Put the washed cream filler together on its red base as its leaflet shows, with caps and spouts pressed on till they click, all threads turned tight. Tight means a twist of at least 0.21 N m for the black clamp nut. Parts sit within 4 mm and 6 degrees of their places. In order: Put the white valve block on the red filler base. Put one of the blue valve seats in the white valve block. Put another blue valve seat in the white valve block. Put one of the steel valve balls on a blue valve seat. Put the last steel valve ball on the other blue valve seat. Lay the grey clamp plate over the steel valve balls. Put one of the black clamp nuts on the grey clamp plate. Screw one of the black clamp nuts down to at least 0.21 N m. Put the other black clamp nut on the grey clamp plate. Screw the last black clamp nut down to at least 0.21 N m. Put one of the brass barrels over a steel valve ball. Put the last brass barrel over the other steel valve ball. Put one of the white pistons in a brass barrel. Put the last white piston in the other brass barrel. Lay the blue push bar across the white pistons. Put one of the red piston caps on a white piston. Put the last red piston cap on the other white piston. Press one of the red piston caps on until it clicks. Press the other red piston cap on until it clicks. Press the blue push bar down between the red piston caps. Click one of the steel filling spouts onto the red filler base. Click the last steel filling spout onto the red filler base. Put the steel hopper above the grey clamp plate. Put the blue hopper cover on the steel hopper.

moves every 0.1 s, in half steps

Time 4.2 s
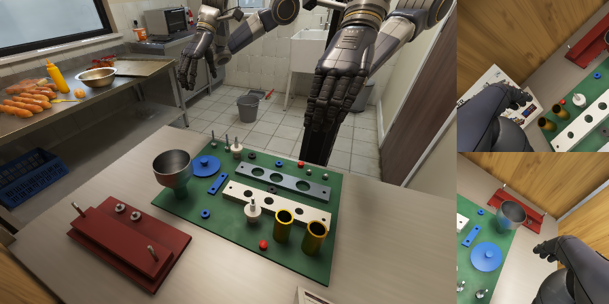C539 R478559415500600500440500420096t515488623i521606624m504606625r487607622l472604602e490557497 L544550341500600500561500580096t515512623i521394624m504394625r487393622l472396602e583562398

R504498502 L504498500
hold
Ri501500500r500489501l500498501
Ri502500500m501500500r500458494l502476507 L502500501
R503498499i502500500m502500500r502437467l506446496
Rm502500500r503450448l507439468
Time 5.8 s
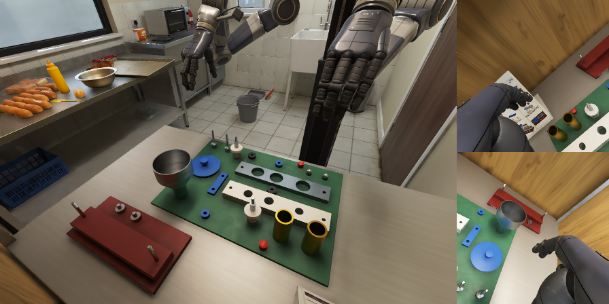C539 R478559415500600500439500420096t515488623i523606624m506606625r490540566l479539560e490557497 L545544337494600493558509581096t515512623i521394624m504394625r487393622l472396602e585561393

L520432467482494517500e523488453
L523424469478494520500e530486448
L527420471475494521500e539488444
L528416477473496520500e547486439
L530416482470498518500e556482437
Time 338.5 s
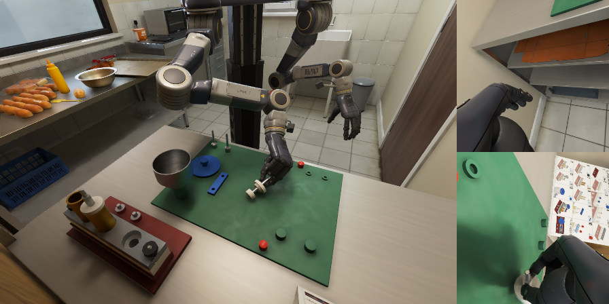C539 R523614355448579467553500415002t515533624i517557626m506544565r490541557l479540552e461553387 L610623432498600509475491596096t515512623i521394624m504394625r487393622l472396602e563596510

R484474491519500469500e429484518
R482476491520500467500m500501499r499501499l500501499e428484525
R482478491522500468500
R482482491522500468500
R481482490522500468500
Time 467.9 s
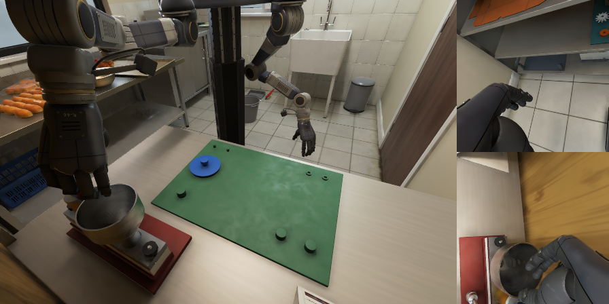C539 R442563313470593522527530409040t515519627i522578629m504571629r488546612l475553606e428523398 L585668463495598520476479595096t515512623i521394624m504394625r487393622l472396602e534589531

Rt500462497i502535496m502538499r503488454l507480461
Rt500476495m502528496r501499466l502492460
Rt500489497r499504483l499501474
Rr500502494l500502492
Rr500500498l500500498
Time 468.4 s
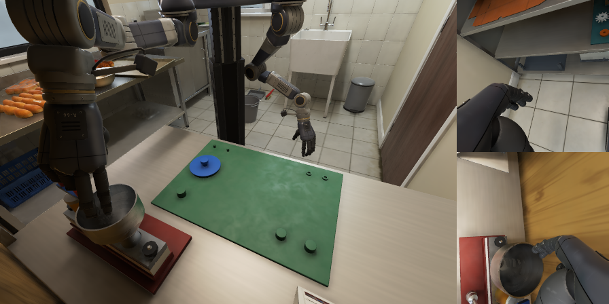C539 R442563313470593522527530409096t515488623i524605624m506606625r490540568l479538561e428523398 L585668463495598520476479595096t515512623i521394624m504394625r487393622l472396602e534589531

Rr500500498l500500499
Rr500500498
hold
R503494504t500510501i500492501m500495500
R502484508t500517501i500485501m500488500
R507478517499496497500t500515501i500486501m500488500
R518482543497492494500t500513500i500489500m500488500
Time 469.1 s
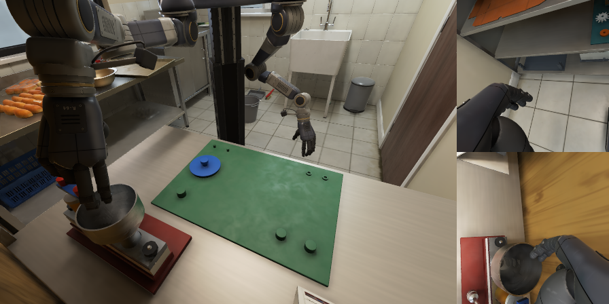C539 R443561314470593521528530409076t515503624i524592626m506596625r490540566l479539560e426522399 L585668463495598520476479595096t515512623i521394624m504394625r487393622l472396602e534589531

R530492571496486491500t500514500i500489500m500488500
R538506591495482488500t500513500i500489500m500488500
R542518600497482485500t500505500i500489500m500488500e423536554
R544526603497482485500t500503500i500495500m500490500
R545530602497480485500t500502500i500496500m500495500
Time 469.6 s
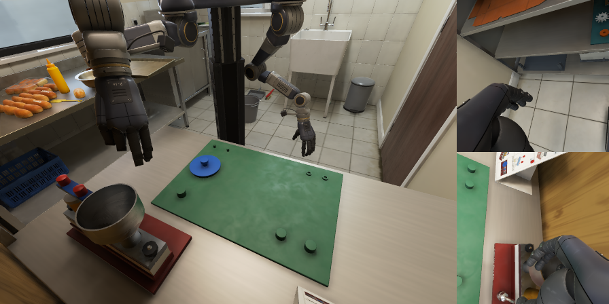C539 R453564337478597512545521413046t515516624i524576626m506578625r490540566l479539560e406530411 L585668463495598520476479595096t515512623i521394624m504394625r487393622l472396602e534589531

R545530602495480484500m500497500
R544530601494480486500t500503500i500496500m500498500l500500499e461548552
R543532598496480486500t501515497i499491498m500492498r500500497l501501498
R541538597497480485500t500506499i500497499m500497499r500500499l500501499
R540546590497482485500t500497500i500503500m500501500
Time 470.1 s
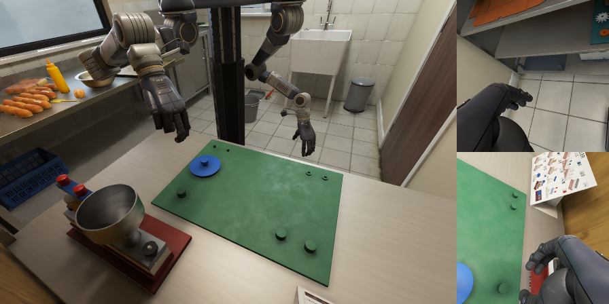C539 R465573363490599504563509423027t515527623i523569624m506570624r490540565l479539559e396546426 L585668463495598520476479595096t515512623i521394624m504394625r487393622l472396602e534589531

R536552581497484489500m500504501r500500501l500500501e485558553
R530562571498486492500t500495501e492556553
R525570559498488492500e497560555
R520574547499492493500e503560554
R513576534498494495500e507554551
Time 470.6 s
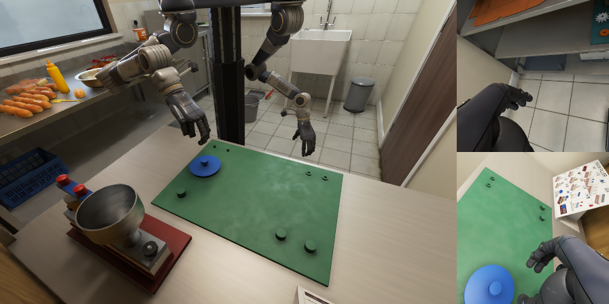C539 R473591381498600501572502430040t515520624i523574625m506574625r490540566l479539559e394562441 L585668463495598520476479595096t515512623i521394624m504394625r487393622l472396602e534589531

R509578521e508546545
R505572512499498497500
R503554506500498500500
R501534503
R499516502
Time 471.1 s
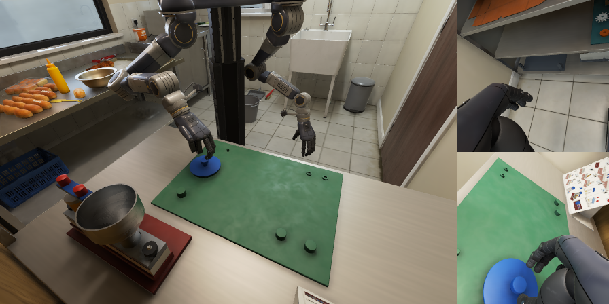C539 R474607384500600500574500432040t515520624i523574625m506574625r490540566l479539559e396571449 L585668463495598520476479595096t515512623i521394624m504394625r487393622l472396602e534589531

hold
hold
R501500503
R502506501
R502512501
R501522503
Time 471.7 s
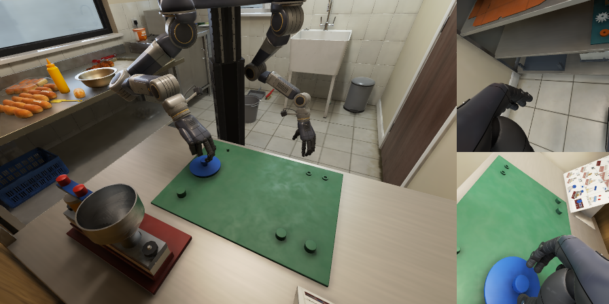C539 R474609384500600500573500432040t515520624i523574625m506574625r490540566l479539559e397572450 L585668463495598520476479595096t515512623i521394624m504394625r487393622l472396602e534589531

R501530503
R502526501
R500516500
R501506503
hold
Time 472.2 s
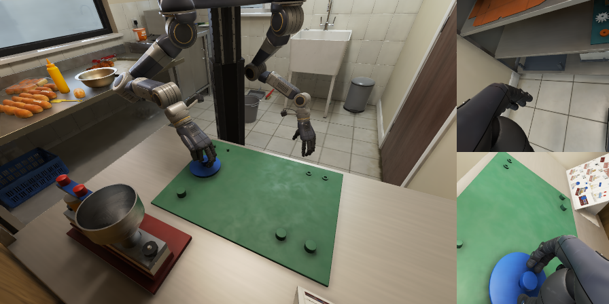C539 R474615384500600500573500432040t515520624i523574625m506574625r490540566l479539559e398574452 L585668463495598520476479595096t515512623i521394624m504394625r487393622l472396602e534589531

hold
Rt500505500i500496500m500496500
Rt500512500i500489500m500489500
Rt500512500i500489500m500489500
Rt500502500i500498500m500498500
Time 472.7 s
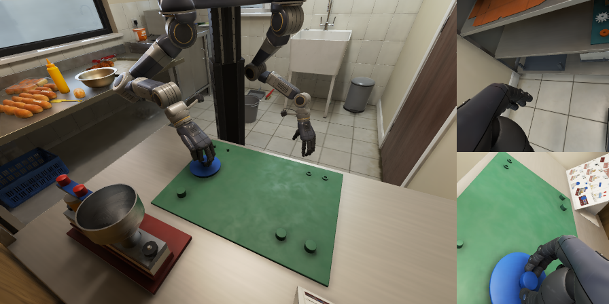C539 R474615384500600500573500432022t515528625i524565626m506565625r490540566l479539559e398574452 L585668463495598520476479595096t515512623i521394624m504394625r487393622l472396602e534589531

Rt500504499i500500499m500500499r500500499l500500499
Rt501510497i499497499m500497498r500500497l500500497
Rt501513496i499494498m500494498l501500497
Rt501511497r500500497
Rt501511497i499493498m500493498r500500497l501501498
Rl500500498
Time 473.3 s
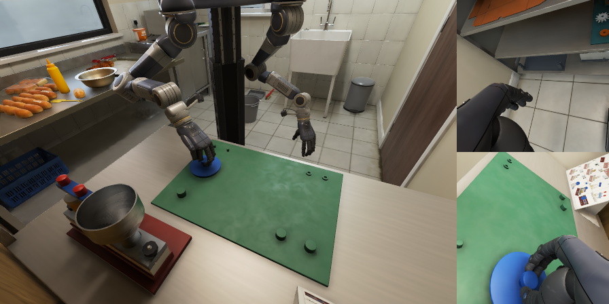C539 R474615384500600500573500432020t515530624i523565625m506565625r490540561l479540556e398574452 L585668463495598520476479595096t515512623i521394624m504394625r487393622l472396602e534589531

Rr500500497l500500498
Rl500500498
R502486501r500501497l500501498
R500470500
R500448500
R500428500500502500500r499501498l500501498
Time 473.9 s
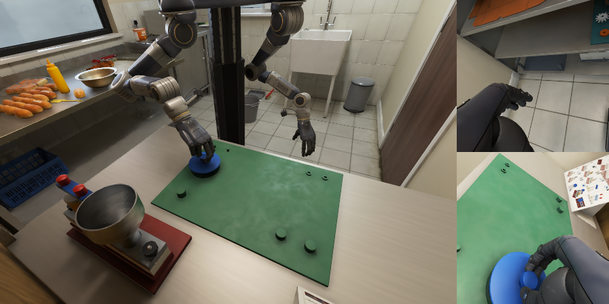C539 R474609383500600500573500432020t515530624i523565625m506565625r491541558l479541553e397572450 L585668463495598520476479595096t515512623i521394624m504394625r487393622l472396602e534589531

R497416496e486462467
R495412488500504500500e485454460
R493412480500506500500e487452457
R489412474500508500500e490450456
R485416465500512500500e493448458
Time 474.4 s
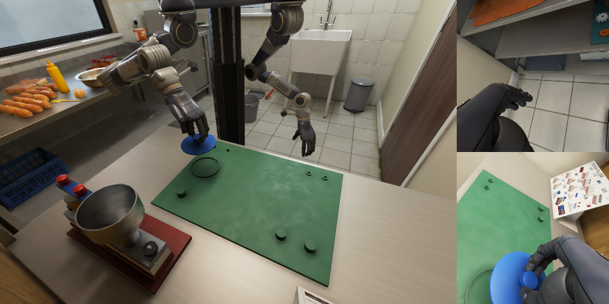C539 R472586379500600500570500429020t515530624i523565625m506565625r490542556l478541551e394560439 L585668463495598520476479595096t515512623i521394624m504394625r487393622l472396602e534589531

R482420454500514500500e497450460
R476428444500518500500e501452460
R471436435500522500500e505454462
R468446424498524499500e508456464
R463454417497526501500e509458466
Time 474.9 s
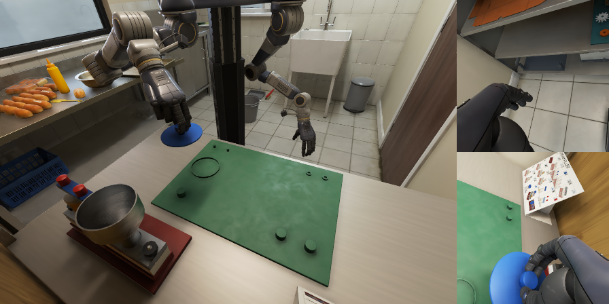C539 R465567362500600500556500417020t515530624i523565625m506565625r490542556l478541551e395547428 L585668463495598520476479595096t515512623i521394624m504394625r487393622l472396602e534589531

R461462413499526502500e515464463
R461466411500528500500e521468461
R461468411498528499500e523466462
R461470411497528501500e524464463
R460472410499528502500e530464462
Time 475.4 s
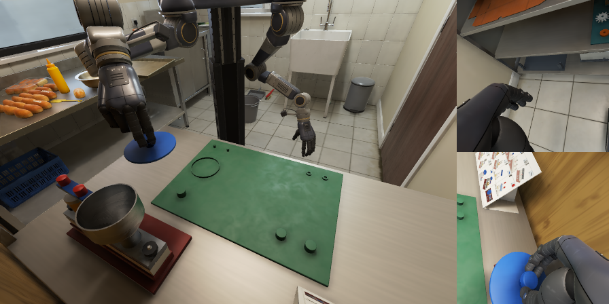C539 R454558337500600500533500406020t515530624i523565625m506565625r490542556l478541551e400537418 L585668463495598520476479595096t515512623i521394624m504394625r487393622l472396602e534589531

R460476410499528502500
R461484411497528501500
R464496415497528501500
R468516428499522502500
R477532447499516502500t500512497i500494499r500501500
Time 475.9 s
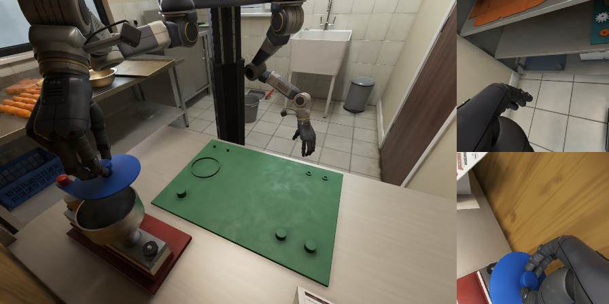C539 R445556315501600500510500401020t515530624i523565625m506565625r490542556l478541551e412531407 L585668463495598520476479595096t515512623i521394624m504394625r487393622l472396602e534589531

R488536471497510501500
R496530491
R499516502
hold
R503498504499500502500
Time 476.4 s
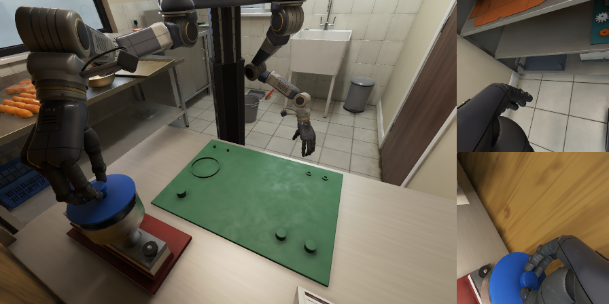C539 R442563309500600500504500400020t515530624i524565625m506565625r490543556l478541551e414534405 L585668463495598520476479595096t515512623i521394624m504394625r487393622l472396602e534589531

hold
Re499496502
R501506503
R499512502498500499500
R501516503
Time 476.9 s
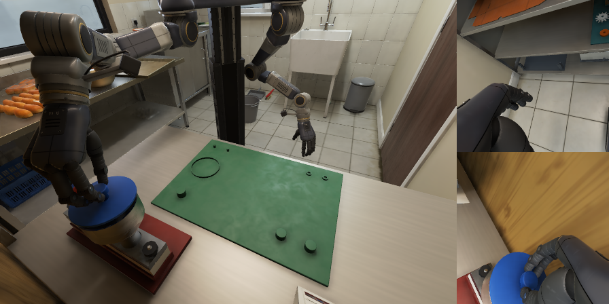C539 R442564309500600499504499400020t515530624i524565625m506565625r490543556l478541551e413534406 L585668463495598520476479595096t515512623i521394624m504394625r487393622l472396602e534589531

R501512503
hold
hold
hold
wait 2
R504498502
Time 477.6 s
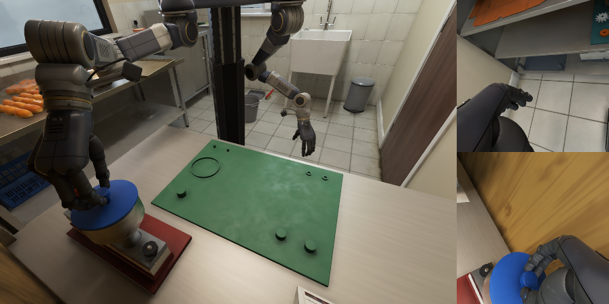C539 R442567309500600499504499400020t515530624i524565625m506565625r490543556l478541551e413535406 L585668463495598520476479595096t515512623i521394624m504394625r487393622l472396602e534589531

hold
R503496504
hold
hold
R501502503
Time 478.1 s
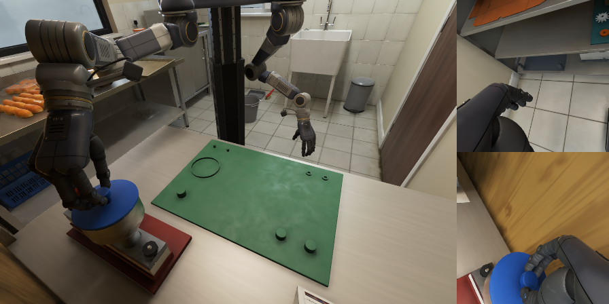C539 R442567309500600499504499400020t515530624i524565625m506565625r490543556l478541551e413535406 L585668463495598520476479595096t515512623i521394624m504394625r487393622l472396602e534589531

R501506503t501509498i499495499m500495499
Rt500503499i500498499m500498499
R503500504t500499500i500501500m500501500
Rt500498500i500502500m500502500
Rt500497500i500504500m500503500
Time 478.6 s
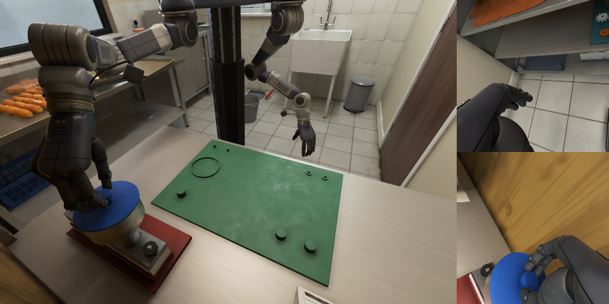C539 R442568309500600499504499400024t515528624i524567625m506567625r490543556l478541551e413536406 L585668463495598520476479595096t515512623i521394624m504394625r487393622l472396602e534589531

Rt500496500i500504500m500504500
Rt500492500i500507500m500507500r500500503l500500503
Rm500505500r500499504l500499503
Rr500498507l501498506
Rr500499504l500499503
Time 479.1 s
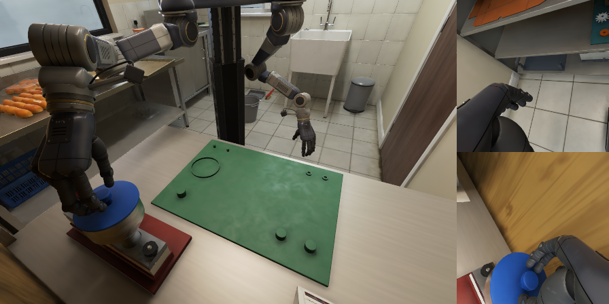C539 R442568309500600499504499400039t514520624i524574625m506574625r490541562l478540556e413536406 L585668463495598520476479595096t515512623i521394624m504394625r487393622l472396602e534589531

Rr500501503l500500503
Rr500500502l500500502
Rr500500502
hold
Rr500499501l501500501
R501496503r500499501
R501486503r500499501
R501472503r500500501l500499501
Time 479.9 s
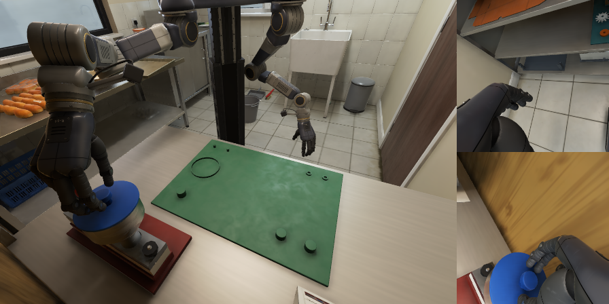C539 R442567309500600499504499400040t514519624i524574625m506574625r490540565l479540559e413536406 L585668463495598520476479595096t515512623i521394624m504394625r487393622l472396602e534589531

R503452511e498472499
R505436525e487464507
R505438550
R508450574t501496500i499504500m500505500
R507468592t501495500i499505500
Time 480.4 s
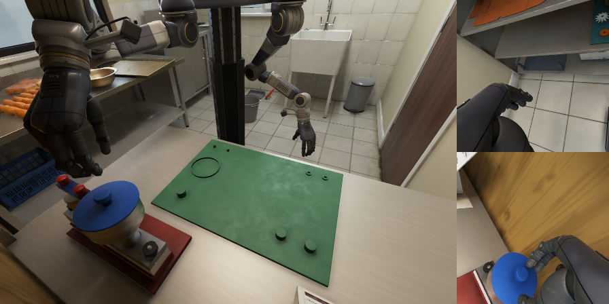C539 R443553318500600498504498400041t515519624i524575625m506575625r490540566l478539560e407530410 L585668463495598520476479595096t515512623i521394624m504394625r487393622l472396602e534589531

R510482601i500504500e449504548
R511490601e453502550
R511492601t500499500
R511492594
R510492583
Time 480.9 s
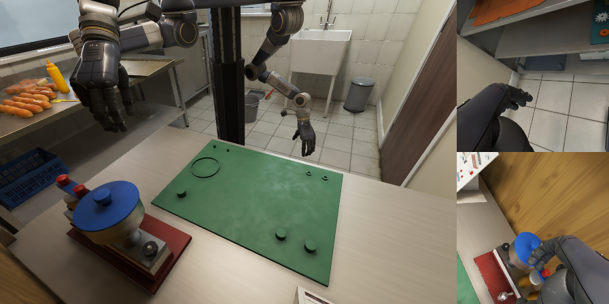C539 R446550345500600498504498400049t515515624i524579625m506579625r490540566l478539560e395531424 L585668463495598520476479595096t515512623i521394624m504394625r487393622l472396602e534589531

R506494560
R505498537e488498518
R504498518
hold
hold
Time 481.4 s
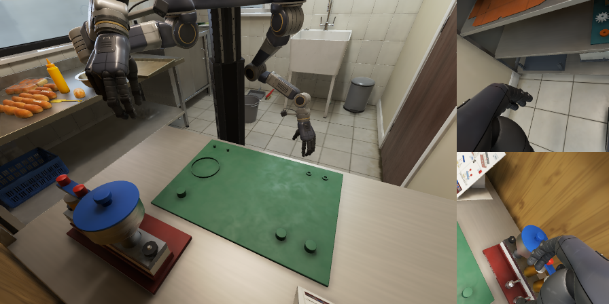C539 R446549354500600499504499400049t515514624i524579625m506579625r490540566l478539560e392531428 L585668463495598520476479595096t515512623i521394624m504394625r487393622l472396602e534590531

hold
hold
hold
hold
hold
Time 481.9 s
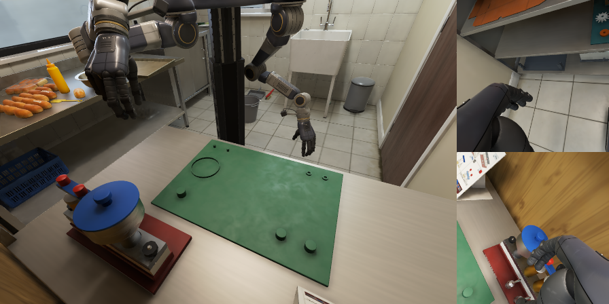C539 R446549353500600499504499400049t515514624i524579625m506579625r490540566l478539560e392531428 L585668463495598520476479595096t515512623i521394624m504394625r487393622l472396602e534589531

hold
